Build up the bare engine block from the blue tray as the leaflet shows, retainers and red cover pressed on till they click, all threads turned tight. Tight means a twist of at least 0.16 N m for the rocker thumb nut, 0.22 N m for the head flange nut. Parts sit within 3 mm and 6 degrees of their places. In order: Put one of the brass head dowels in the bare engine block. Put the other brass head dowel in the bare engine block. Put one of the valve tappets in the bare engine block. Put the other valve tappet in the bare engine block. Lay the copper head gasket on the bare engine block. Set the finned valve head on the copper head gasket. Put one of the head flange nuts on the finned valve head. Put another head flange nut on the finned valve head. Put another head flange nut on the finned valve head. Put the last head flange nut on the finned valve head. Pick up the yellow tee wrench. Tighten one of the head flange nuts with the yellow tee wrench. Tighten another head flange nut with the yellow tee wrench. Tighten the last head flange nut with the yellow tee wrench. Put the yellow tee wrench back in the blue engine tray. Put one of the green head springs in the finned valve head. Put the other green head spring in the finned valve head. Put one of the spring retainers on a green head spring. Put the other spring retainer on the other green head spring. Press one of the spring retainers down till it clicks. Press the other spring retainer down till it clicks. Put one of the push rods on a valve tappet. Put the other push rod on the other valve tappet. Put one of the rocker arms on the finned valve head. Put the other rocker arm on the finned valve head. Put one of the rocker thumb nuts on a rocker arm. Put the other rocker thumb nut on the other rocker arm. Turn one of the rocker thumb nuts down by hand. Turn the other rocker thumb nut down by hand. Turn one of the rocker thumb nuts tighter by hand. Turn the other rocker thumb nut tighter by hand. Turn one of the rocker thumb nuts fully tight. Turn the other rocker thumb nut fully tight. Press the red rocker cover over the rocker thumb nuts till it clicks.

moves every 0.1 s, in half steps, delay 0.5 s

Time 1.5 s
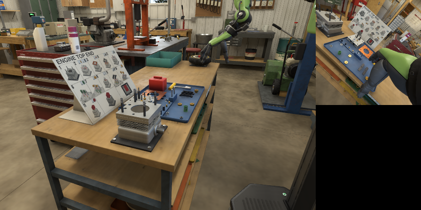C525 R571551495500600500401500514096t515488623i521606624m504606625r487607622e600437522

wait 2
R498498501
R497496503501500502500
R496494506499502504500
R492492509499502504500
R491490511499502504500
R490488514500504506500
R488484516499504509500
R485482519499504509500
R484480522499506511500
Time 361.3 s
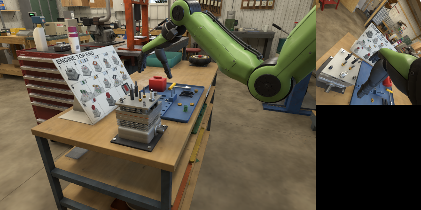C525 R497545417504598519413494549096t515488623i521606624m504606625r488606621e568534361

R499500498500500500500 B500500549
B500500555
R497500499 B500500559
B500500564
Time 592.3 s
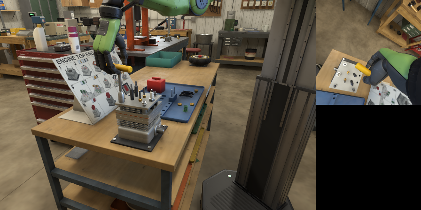C525 R471535401523587544450549429028t515525624i521568625m504568626r488568621e530488440

R500500500500500500500
hold
hold
hold
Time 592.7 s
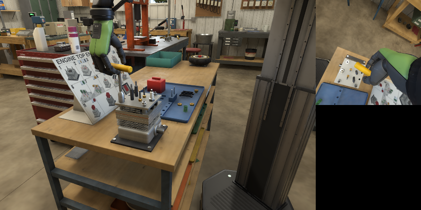C525 R471535402532581550455559433028t515525624i521568625m504568626r488568621e523472436

hold
R502500499
hold
R501502497
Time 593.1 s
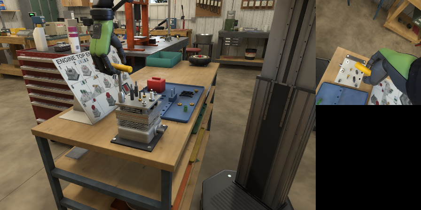C525 R471535402532581550455559433028t515525624i521568625m504568626r488568621e523470435

hold
hold
hold
Rt500504500i500496500m500495500r500497500
Rt500505500i500495500m500494500r500496500
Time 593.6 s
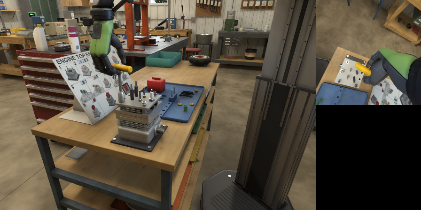C525 R471535402532581549455559433028t515525624i521568625m504568626r488568621e523471435

Ri500495500m500494500r500496500
Rt500504500i500496500r500496500
Rt500503499i500498499m501499499r500493500
Rt501508497i500496498m501498498
Rt501513496i499493498m500496498r500497500
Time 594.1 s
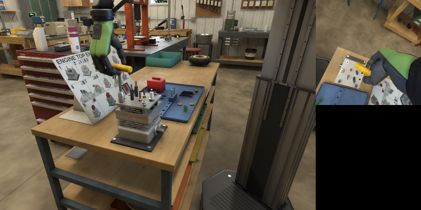C525 R471536401532581549455559433023t515527624i521566625m504566626r488567621e523470435

Rt501513496
Rr500497499
Rt501513496i500493498
hold
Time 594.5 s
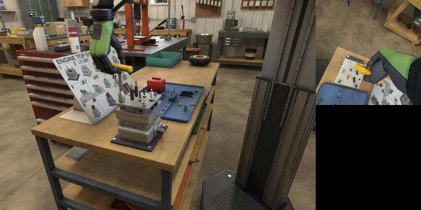C525 R471536401532581549455559433017t515530624i521562626m504562626r488561621e523470435

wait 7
R501498502
hold
hold
Rt501515496i500492497m501496499r500496498
Rt502520493i500489496m501495498
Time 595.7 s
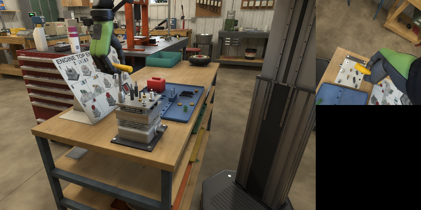C525 R471536401532581549456559432015t515531624i521561625m504562625r487560622e523470435

Rt502521493
R501496502500496500500i499488496m500494498
R501494502500494500500
R500492500502500499500
R500488500502508499500
R498480501
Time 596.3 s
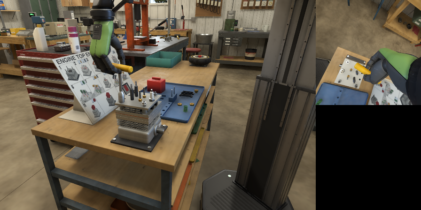C525 R471536401532581549456559432015t515532624i521561625m504561625r487560621e523471435

R498474501500496500500t501518494r501496498
R504472499500476500500t501516495m500493498r501499500
R508482499501452497500t499489504i500506502m500504501r500504502
R508484499499422498500m500505502
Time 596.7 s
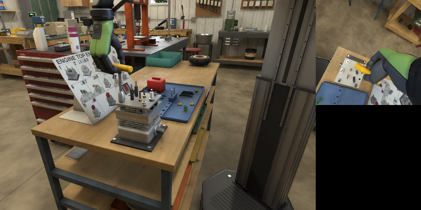C525 R471535401532580550456559433015t515533624i521562625m504562626r487560621e523470435

R509480503497402499500
R513480506497392499500
R514478510497390499500
R512480511498392501500
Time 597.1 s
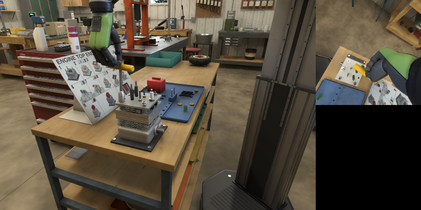C525 R471530401526581553464559428000t515544620i521554623m504556623r488558620e523470435

R506482513497392499500
R496482508502392493500
R486480502506396487500
R482478497507416483500
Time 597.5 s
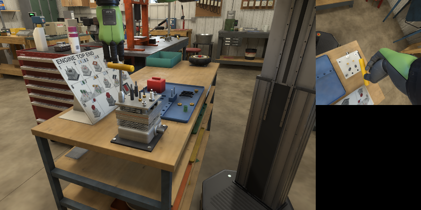C525 R471525402480581555529558424011t515534624i521560625m504560625r488561622e528480435

R484480497507438483500
R489488497503466491500
hold
hold
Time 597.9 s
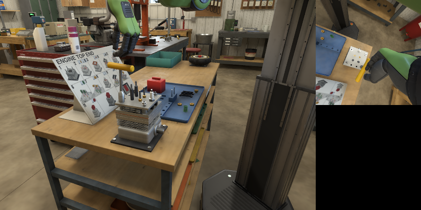C525 R470521402450583526576556467012t515534624i521560625m504560625r488561622e530483435

hold
B500500495
B500500481
R501500502 B500500466
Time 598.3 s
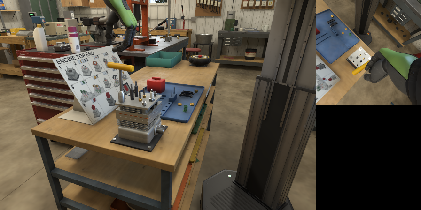C525 R468519401451586513586550493012t515534624i521560625m504560625r488561622e527475433

B500500461
B500500470
B498500486
B488500498
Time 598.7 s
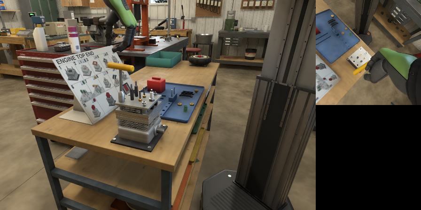C525 R467519403451586514586550492012t515534624i521560625m504560625r488561622e526475434

R502498493502500499500 B475500502
B468500501
B473500500
B486500500
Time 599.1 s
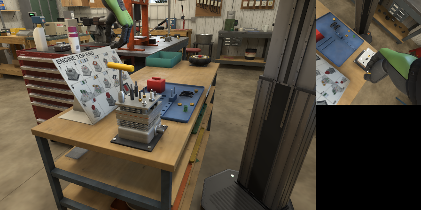C525 R463519420453586518585550483012t515534624i521560625m504560625r488561622e525476445

hold
hold
hold
hold
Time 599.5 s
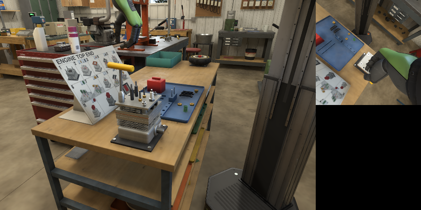C525 R473519423453586519585550484012t515534624i521560625m504560625r488561622e532475448

hold
hold
hold
hold
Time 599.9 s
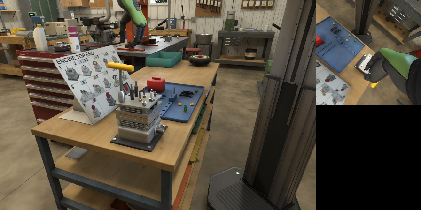C525 R473519423453586519585550484012t515534624i521560625m504560625r488561622e536475450

hold
R506498498501500497500
R512498498502498493500
R510510499501498496500
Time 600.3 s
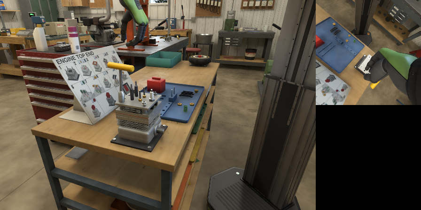C525 R475518424453586519585550484012t515534624i521560625m504560625r488561622e536475449

R507526502499500503500
R508536506494502508500
R513536508493502511500
R518532511492502513500
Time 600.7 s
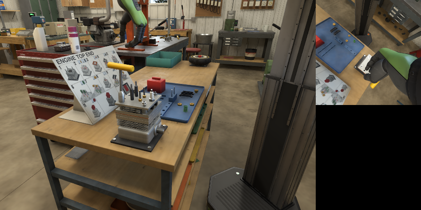C525 R475519424454587519586549484012t515534624i521560625m504560625r488561622e535474449

R518526511490502516500
R513516508493500511500
hold
hold
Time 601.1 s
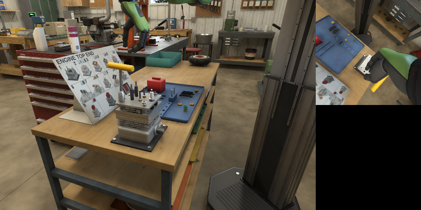C525 R477525424451586517584551483012t515534624i521560625m504560625r488561622e539483451

hold
hold
hold
R501488497499522503500t500495500i500505500m500505500r500505500
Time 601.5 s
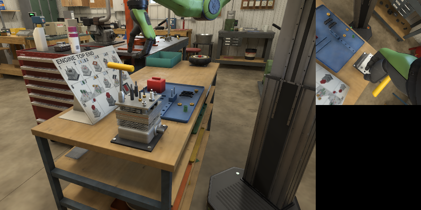C525 R480528426445582513580557480012t515534624i521560625m504560625r488561622e545493454

R499478496497548505500t500489500i500511500m500510500r500510500
R498472492499574503500m500509500r500509500
R496472489501594497500
R494478489503604497500
R493488490503606497500
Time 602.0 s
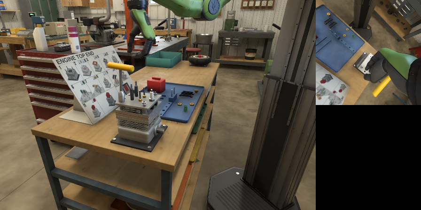C525 R479528426445582513580557480012t515534624i521560625m504560625r488561622e545493454

R491496492504608499500
R492498494503610501500
R492500496503612501500
R491500499503608501500
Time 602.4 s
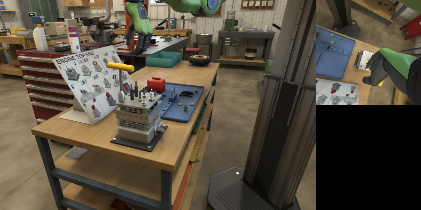C525 R479523425461582543554558439032t515523624i521571625m504570625r488571622e541485451

R491498499503588501500
R496500499501564502500
R498500501501536502500
hold
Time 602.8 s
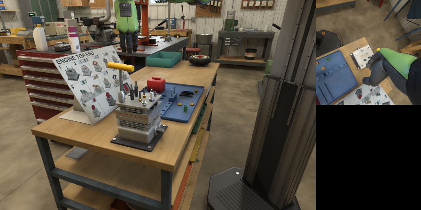C525 R479522425499581559503559419033t515523624i521571625m504571625r488571622e537479451

hold
hold
hold
hold
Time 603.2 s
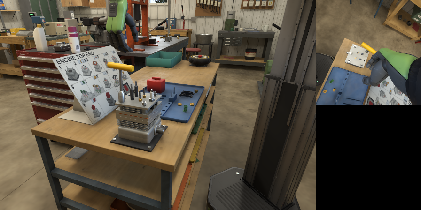C525 R479521425536580548453560435033t515523624i521571625m504571625r488571622e534474452

R501500497
hold
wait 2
B500500505
B500500518
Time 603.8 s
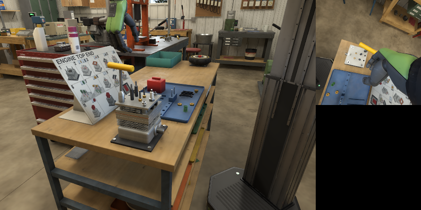C525 R479522425538580546449560438033t515523624i521571625m504571625r488571622e534475453

B500500531
R501500496 B500500535
B500500524
B504500509
R500500506 B516500500
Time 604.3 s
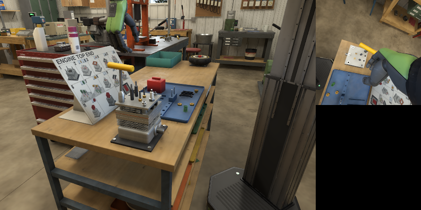C525 R479522424538580546450560438033t515523624i521571625m504571625r488571622e534475452

B529500498
B534500499
B527500500
hold
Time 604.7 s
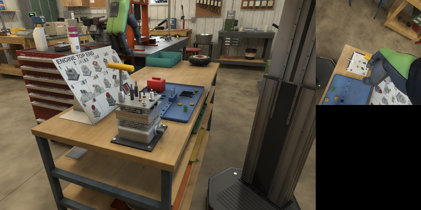C525 R483522409534580550455560434033t515523624i521571625m504571625r488571622e535474443

hold
hold
hold
hold
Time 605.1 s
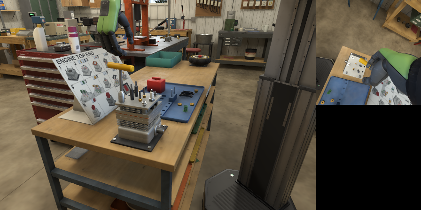C525 R472522404534580549455560434033t515523624i521571625m504571625r488571622e524475437

hold
hold
hold
hold
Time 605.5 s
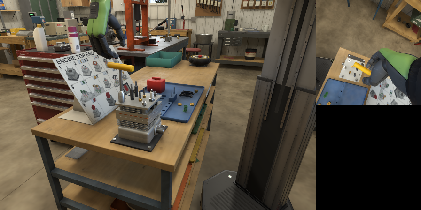C525 R473521404533580549455560434033t515523624i521571625m504571625r488571622e524475436

hold
R496510499500496500500
R494520500500494500500
R496516501500496500500
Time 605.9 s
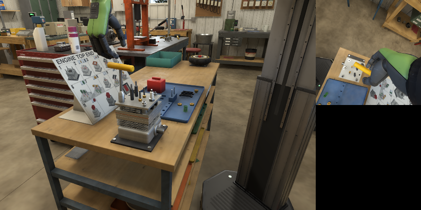C525 R471522403534580550455560434033t515523624i521571625m504571625r488571622e524475436

R501504502500498500500
hold
hold
hold
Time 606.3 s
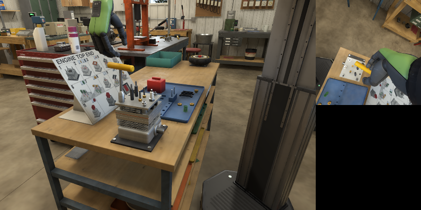C525 R471523404533580550456560433033t515523624i521571625m504571625r488571622e524475436

hold
hold
R504510499500492500500
R507520496500486500500
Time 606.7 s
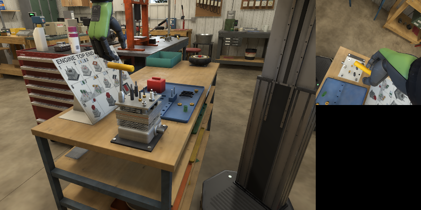C525 R471524404532580551457560432033t515523624i521571625m504571625r488571622e524475436

R505530496
R501532497
R500532500500500500500
R500530500
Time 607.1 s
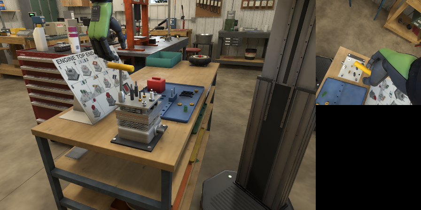C525 R471524404532580551457560432033t515523624i521571625m504571625r488571622e524475436

R500522500
R499516498
R499510498
R499506498
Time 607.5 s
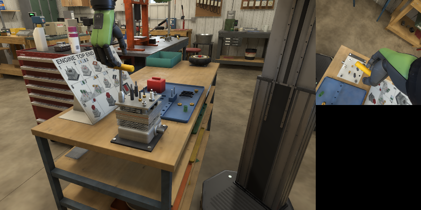C525 R472530403529580552462560430033t515523624i521571625m504571625r488571622e524476436

R500504500
hold
hold
hold
